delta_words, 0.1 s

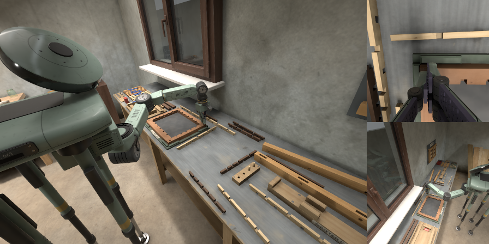R 71 613 996, 0 100 2, -84 1 -55, 0. Base. Camera 672, -6 52 85, 99 12 0

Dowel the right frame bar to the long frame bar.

R left 1 down 11 away 1 tipnear 1 B500500500
